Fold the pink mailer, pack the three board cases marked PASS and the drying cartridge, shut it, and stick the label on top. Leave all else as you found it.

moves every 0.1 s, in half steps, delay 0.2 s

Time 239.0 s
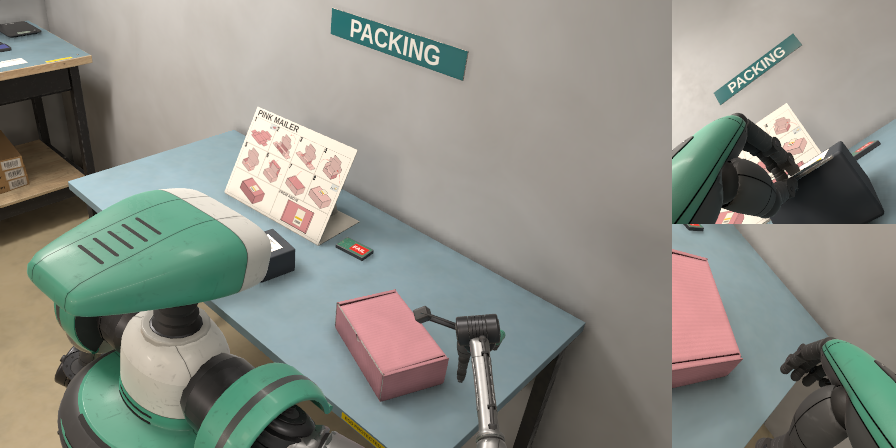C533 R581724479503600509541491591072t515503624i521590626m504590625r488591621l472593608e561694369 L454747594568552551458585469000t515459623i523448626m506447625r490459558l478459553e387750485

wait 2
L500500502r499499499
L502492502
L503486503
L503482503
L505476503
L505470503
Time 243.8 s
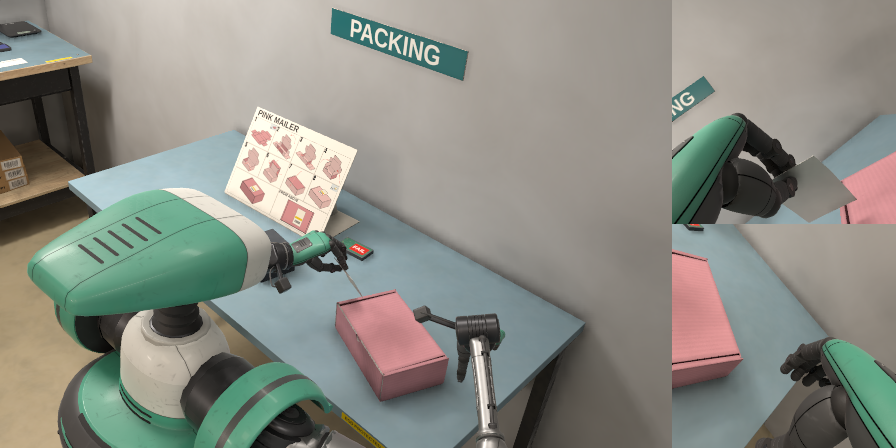C533 R581724479503600509541491591072t515503624i521590626m504590625r488591621l472593608e561694369 L517718543563571533437571468000t515459623i524449626m506448624r490457556l478458551e395737515

Le480426548
L498500500e484428540
Le487430536
Le492440528
hold
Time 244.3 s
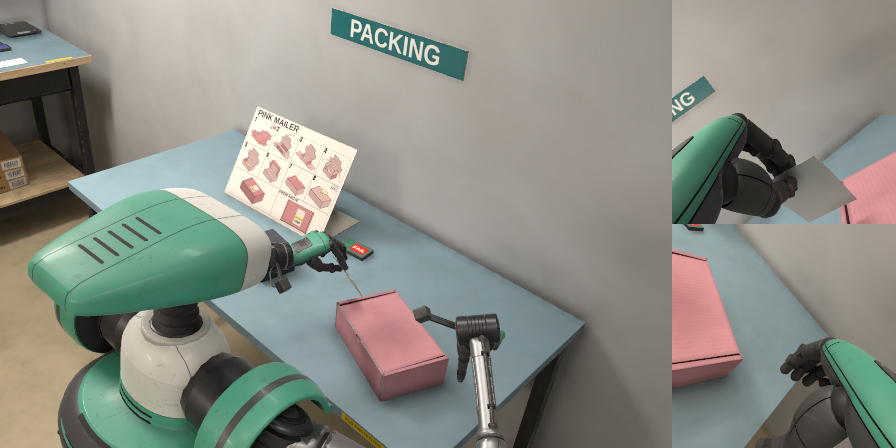C533 R581724479503600509541491591072t515503624i521590626m504590625r488591621l472593608e561694369 L517718543563570533437571468000t515459623i524449626m506448624r490457556l478458551e388719528

hold
hold
L500498500500498500500
hold
L503500497500500500500
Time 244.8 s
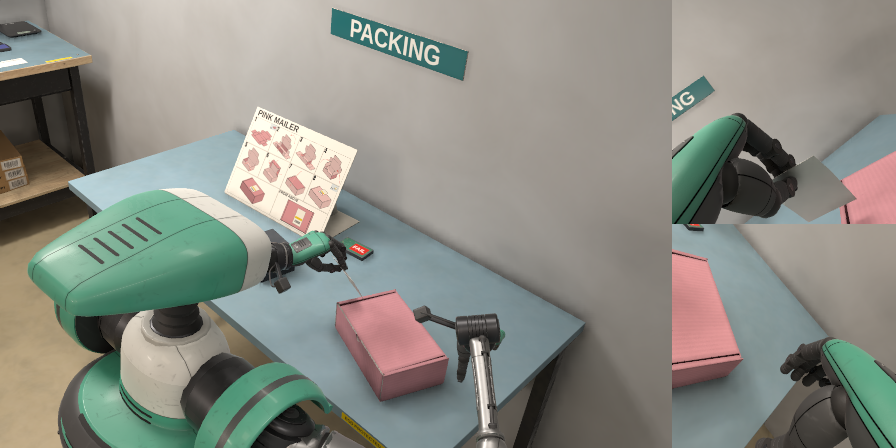C533 R581724479503600509541491591072t515503624i521590626m504590625r488591621l472593608e561694369 L517718543563570532437571468000t515459623i524449626m506448624r490457556l478458551e387711532

L531508475505504493500e530528495
L564514449509506484500e560566485
L587520431511506477500e583592469
L591522429511506475500e587596456
L589522431512506473500e582590445
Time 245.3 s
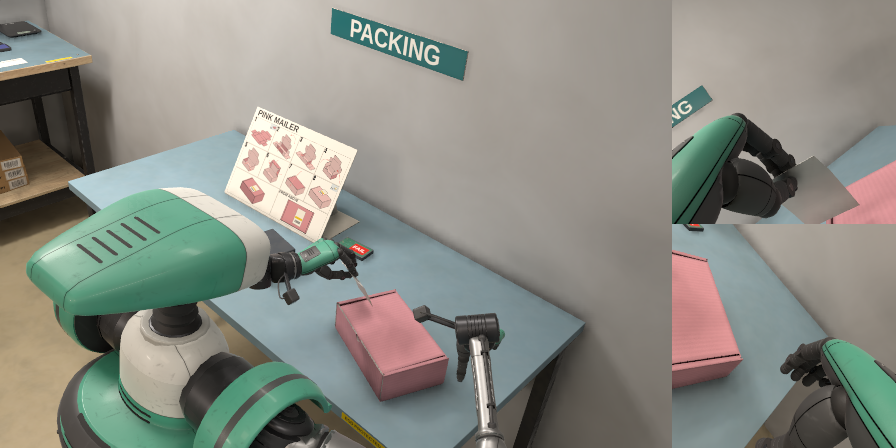C533 R581724479504600509541491591072t515503624i521590626m504590625r488591621l472593608e561694369 L526719537569565533442576472000t515459623i524449626m506448624r490457556l478458551e393717531

L582526435511506475500e576580436
L557538453508504482500e550562440
L527552474504502491500
L502554489503502495500
L489544494
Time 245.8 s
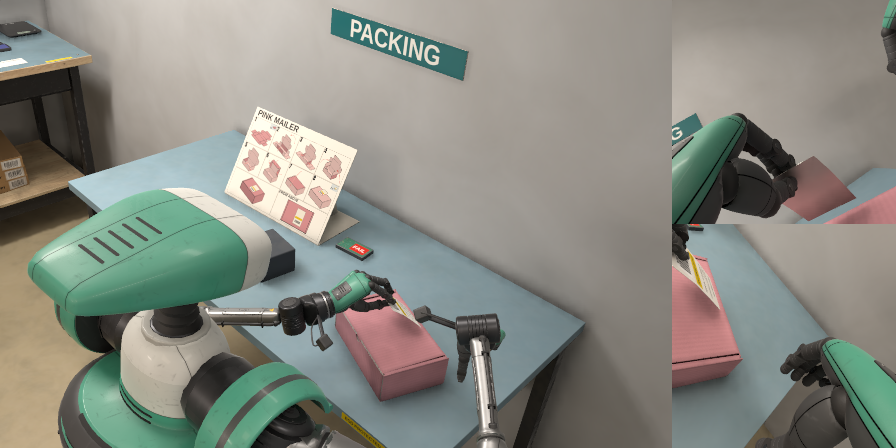C533 R581724479503600509541491591072t515503624i521590626m504590625r488591621l472593608e561694369 L545726522580548535456588481000t515459623i524449626m506448624r490457556l478458551e412738517

L483534496502500498500
L480530494
L480530492
L480528492498500502500
L487518497e488500501
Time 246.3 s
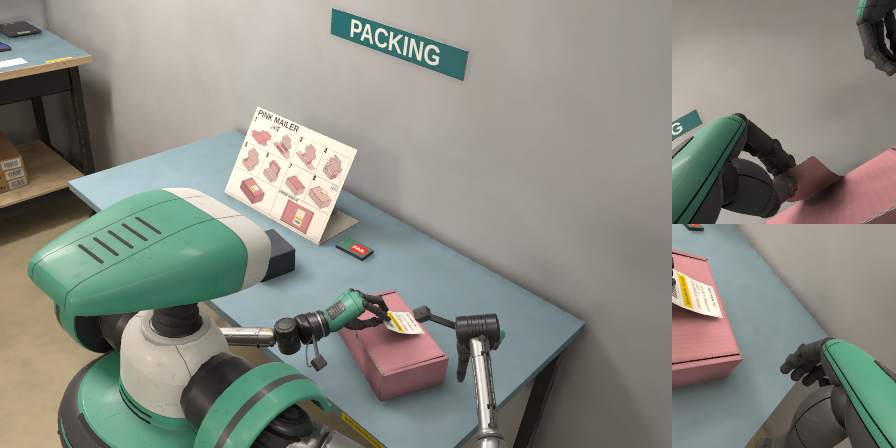C533 R581724479503600509541491591072t515503624i521590626m504590625r488591621l472593608e561694369 L542736520582546535457589482000t515459623i524449626m506448624r490457556l478458551e409743510

Le495496505
L500500500
hold
L500500498
L500496500497500507500t502492497i498506498m499505497
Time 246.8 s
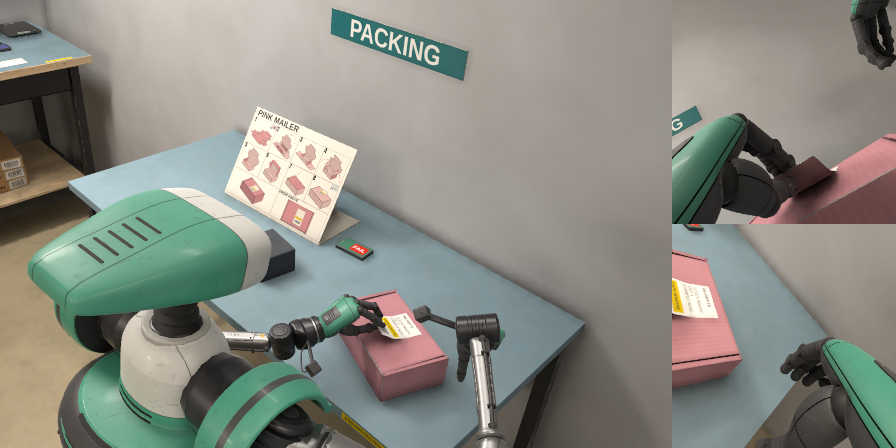C533 R581724479503600509541491591072t515503624i521590626m504590625r488591621l472593608e561694369 L540740520581547535457588482000t515459623i524449626m506448624r490457556l478458551e406744509

L505494503492498518500t500499500i500501500m500501500
L509494504486500530500t500501500i500499500m500499500
L511494504485500536500t500501500i500497500m500498500
L509496504484500538500t500502500i501494501m500497500
L511498504484500538500t500502500i500496500m500497500
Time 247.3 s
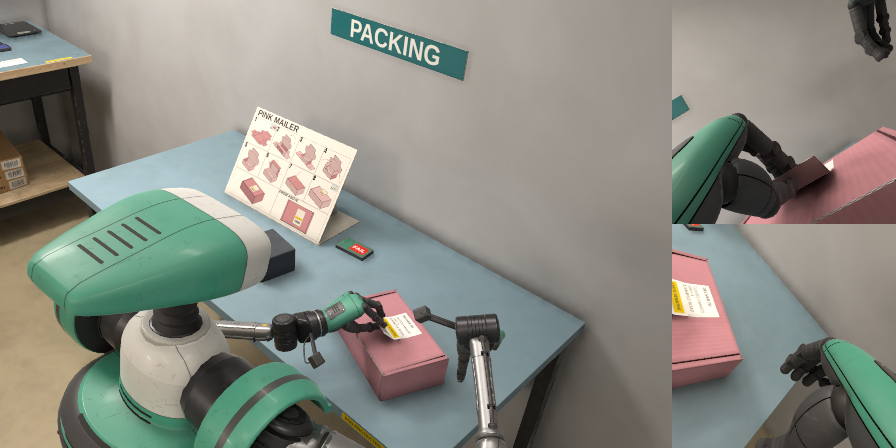C533 R581724479503600509541491591072t515503624i521590626m504590625r488591621l472593608e561694369 L541739520574560532445580476000t515461623i524449626m506448625r490457556l478458551e408740514

L511498504484502538500t500509500i500486499m500491500r500501502l500501501
L513498503484502538500t500518500i500482499m500486500r500502506l501503503
L511500504484500536500t501526500i501479499m500482501r500501504l500501503
L513502503484500536500t501530499i501481500m500482501r500503504l501501505
L513502503484500536500t501531497i500482500m500482500r500502504
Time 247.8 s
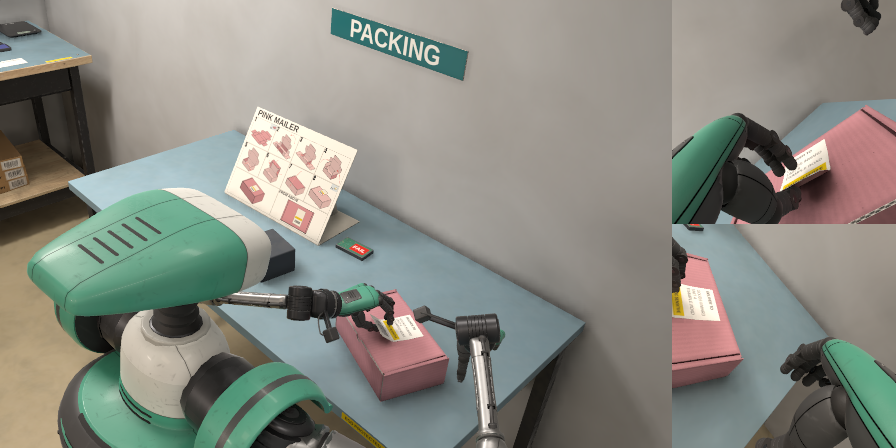C533 R581724479503600509541491591072t515503624i521590626m504590625r488591621l472593608e561694369 L543740521550584522423555467023t515474624i523435625m506435625r490459560l478460553e418729526

L513504505484500538500t501532496i500482500m500482500l501501504
L513510505484500538500t501531494i500482500m500482500e555464508
L513512505484500536500t499525494i500487500m500487500r500499502e554466504
L513512505483500534500t502514496l500500501
L513510505483500534500t500491504
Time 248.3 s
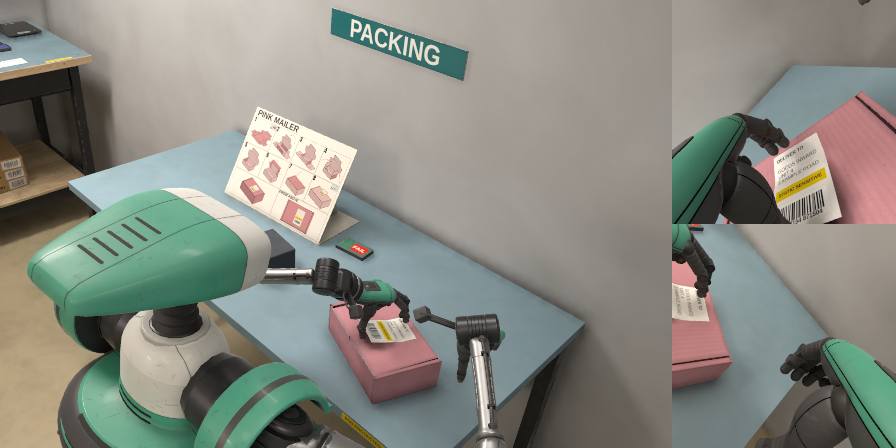C533 R581724479503600509541491591072t515503624i521590626m504590625r488591621l472593608e561694369 L545742522520597510410522462096t516518620i524405626m506406626r490461565l479461559e431720529

L511510506485500536500t499481507
L511510504485500536500t498482506
L507516503487500532500t499489503
L500522500
L494524499m501498502
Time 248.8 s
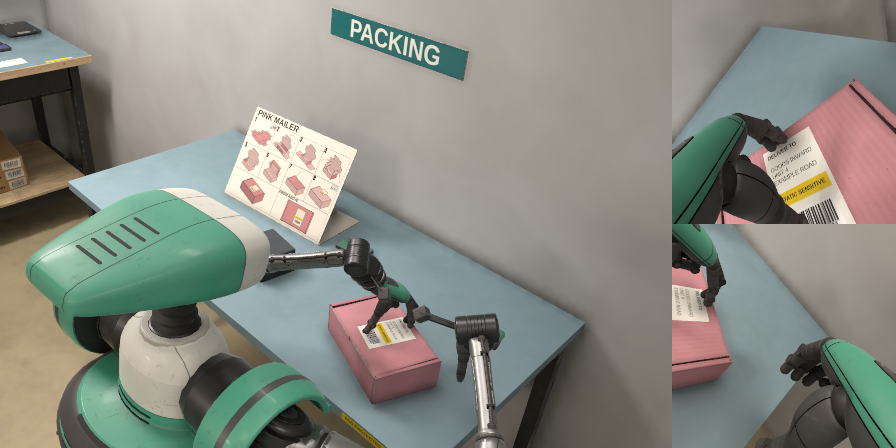C533 R581723479504600509541491591072t515503624i521590626m504590625r488591621l472593608e561694369 L547743523491600497408491461091t515508624i524401626m505403624r490460566l479461559e446712527

L491526498m502498502
L491524498i500502500
L489524496
L489524496m502500503
L489524496
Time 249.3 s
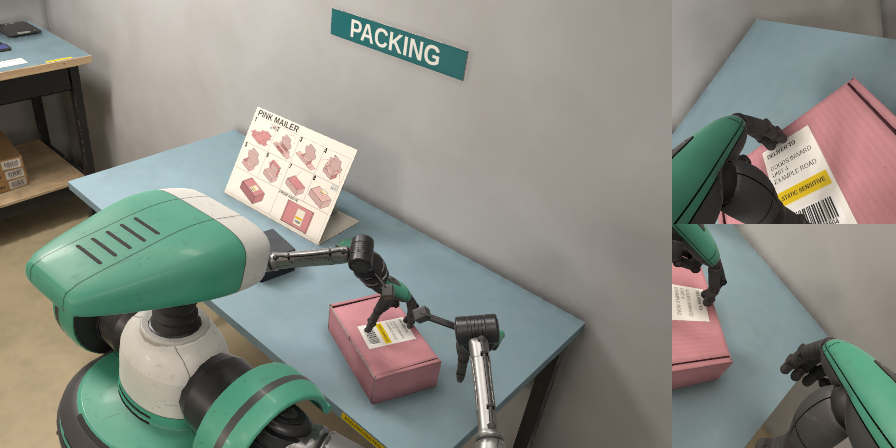C533 R581724479503600509541491591072t515503624i521590626m504590625r488591621l472593608e561694369 L546742522489599496409489461088t515504625i524402625m506400624r490460566l479461559e448711527

L489524496m502503503
L489524496i500499500m502505503
L489524494m502507503
L489524494m502509503
Lm502512503
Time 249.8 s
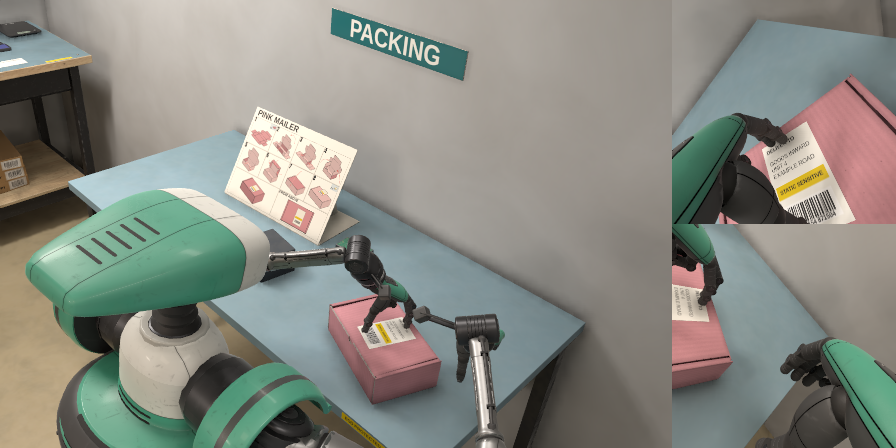C533 R581724479503600509541491591072t515503624i521590626m504590625r488591621l472593608e561694369 L545742522490599497409489461091t515505625i524402625m506395625r490460566l479461559e446712527

L493524495m502514502
L493524495m502516502
Lm502518502
Lm501518502
L493522497m501517502
L493508497m500516501
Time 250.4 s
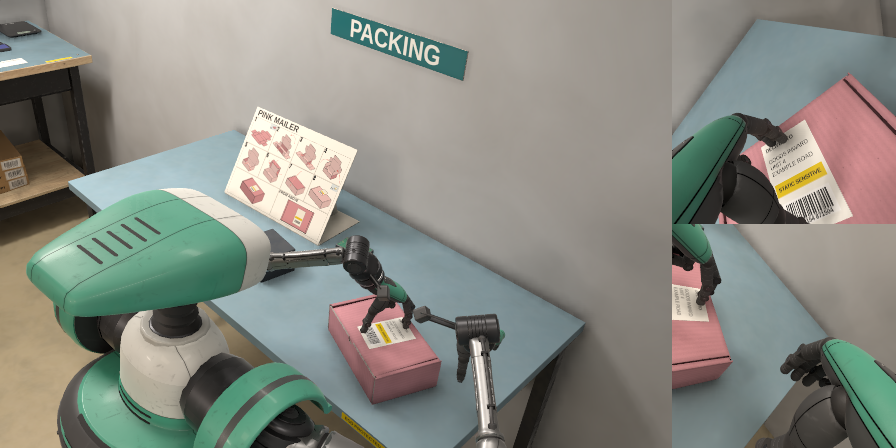C533 R581724479503600509541491591072t515503624i521590626m504590625r488591621l472593608e561694369 L544742521490599497409489461091t515505625i524401625m507396625r490460566l479461559e446712527

L487492495m500514501
L460488484m499509501
L432490472m499497500
L437510475m499490500
L466522487m499489499
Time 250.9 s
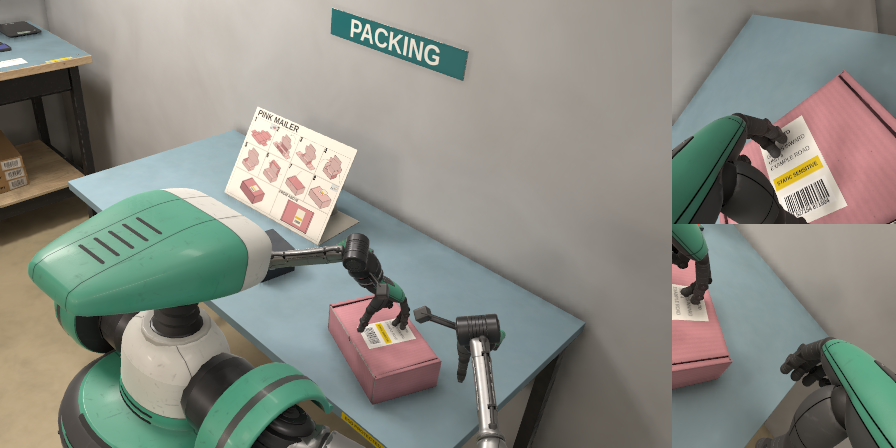C533 R581724479503600509541491591072t515503624i521590626m504590625r488591621l472593608e561694369 L541741520487599495409486461082t515505625i524401625m507414626r490460566l479461560e445712528

L493522497
Lm500495500
L498502500m500495500
L493488497m501494500e501488506
L471486488m501494500
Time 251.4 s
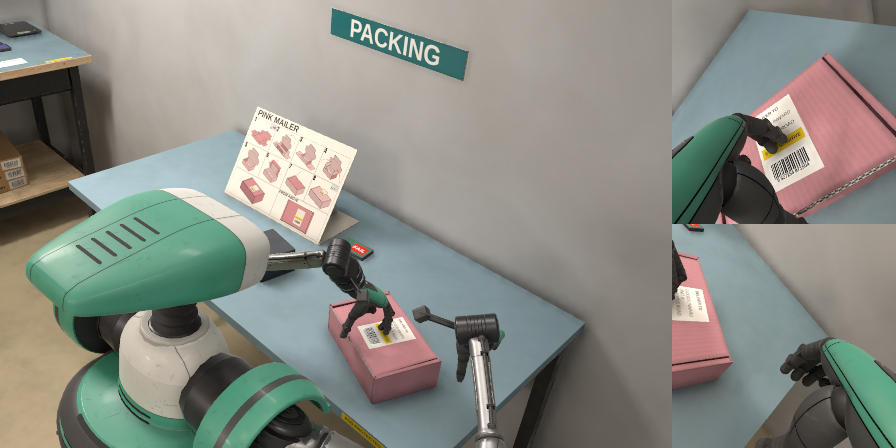C533 R581723479503600509541491591072t515503624i521590626m504590625r488591621l472593608e561694369 L533742517487599495409486461086t515505625i523402625m506406625r490460566l479461560e438715530

L446492477m500498500
L448510479m500501500
L473522488
L495520497
L500514500
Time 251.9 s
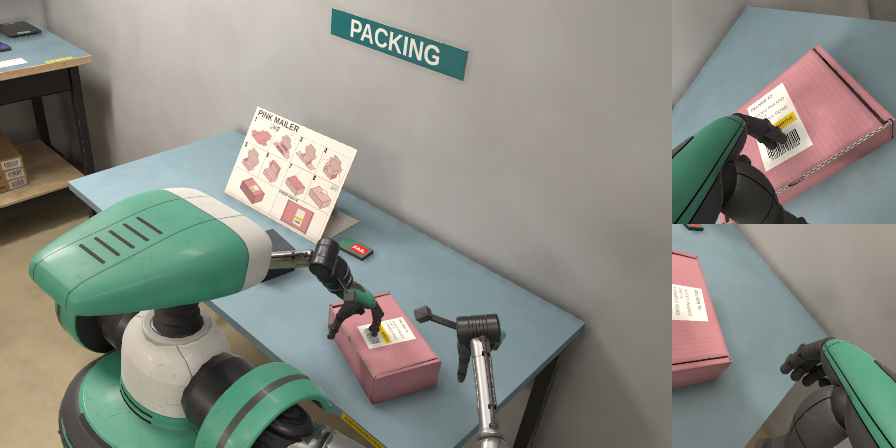C533 R581724479503600509541491591072t515503624i521590626m504590625r488591621l472593608e561694369 L525741513486599495409485461089t515505625i524401625m506400625r490460566l479461560e432715532

L500514500499500504500m500501501
hold
hold
Lm501500502
L498512500
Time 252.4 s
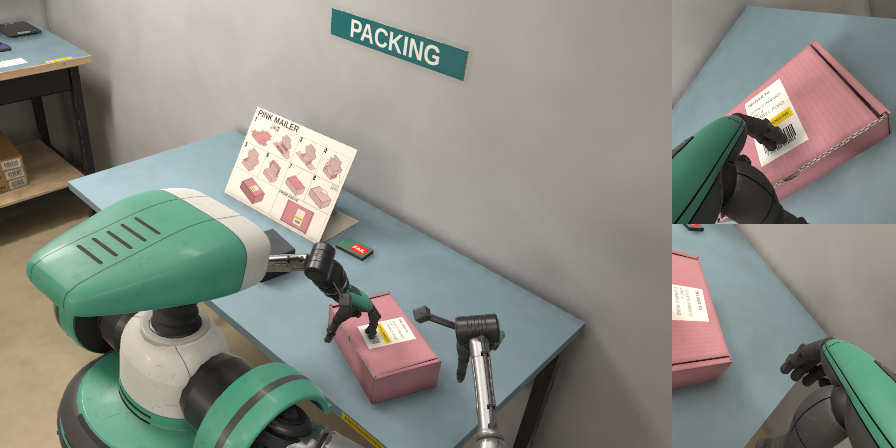C533 R581724479503600509541491591072t515503624i521590626m504590625r488591621l472593608e561694369 L524743513487599495409487461088t515505625i523402625m506402624r490460566l479461560e431716532

L498494500498504500500
L502458502502508491500
L509426502506514480500
L515414505510516471500
L520424506510518469500m500500499
L525430509510518469500
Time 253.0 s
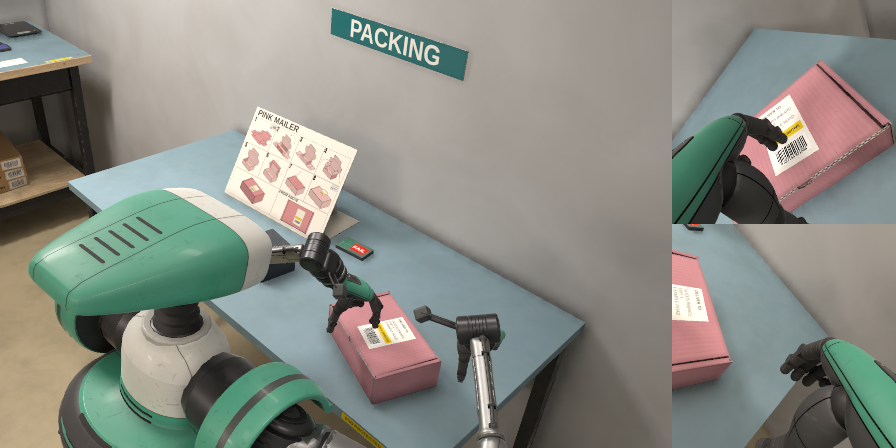C533 R581724479503600509541491591072t515503624i521590626m504590625r488591621l472593608e561694369 L526733513496600499406496467088t515505625i523402625m507402626r490460566l479461560e430714533

L521444510508514474500
L511470506505508485500
hold
hold
hold
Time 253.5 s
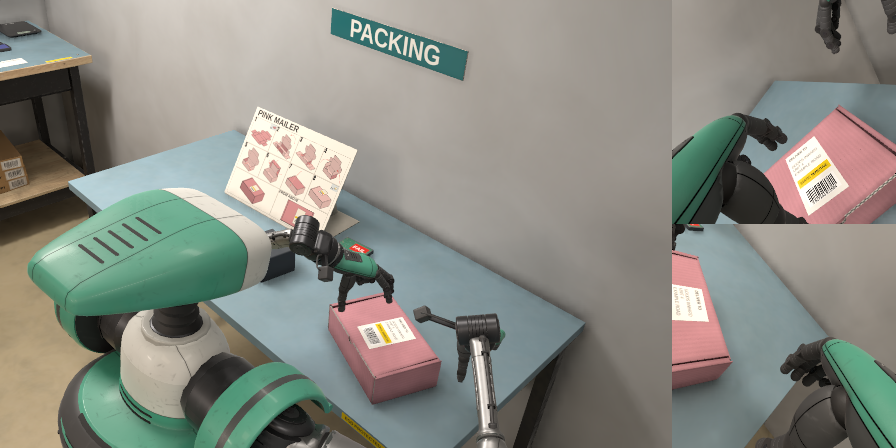C533 R581724479503600509541491591072t515503624i521590626m504590625r488591621l472593608e561694369 L531720515517598505404517478088t515505625i523402625m507402625r490460566l479461560e427712534

hold
hold
hold
hold
hold
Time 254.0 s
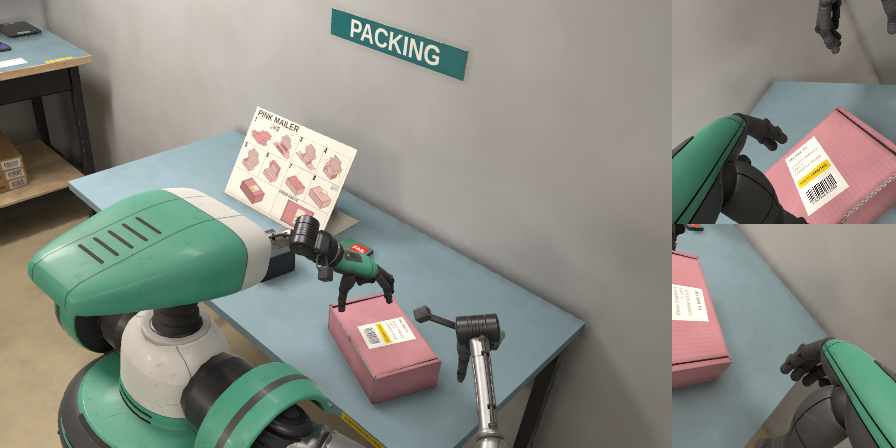C533 R581724479503600509541491591072t515503624i521590626m504590625r488591621l472593608e561694369 L531720515517599505404517478088t515505625i523402625m507402625r490460566l479461560e427712535

hold
hold
hold
hold
hold
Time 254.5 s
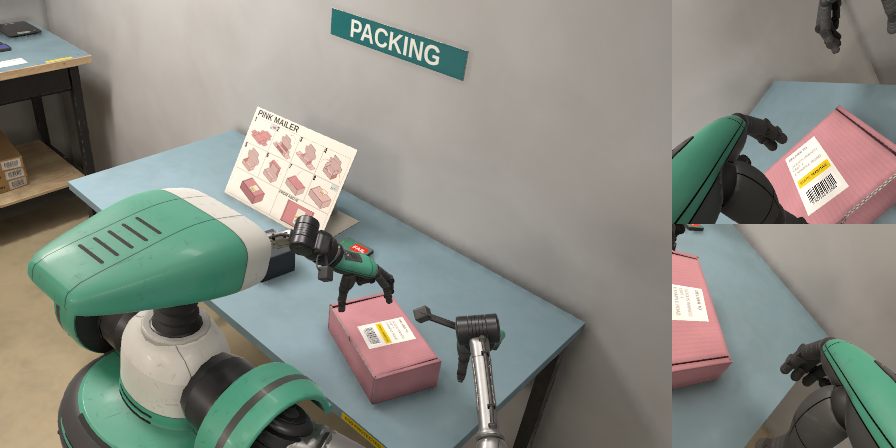C533 R581724479503600509541491591072t515503624i521590626m504590625r488591621l472593608e561694369 L531720515517599505404517478088t515505625i523402625m507402625r490460566l479461560e427712535

done
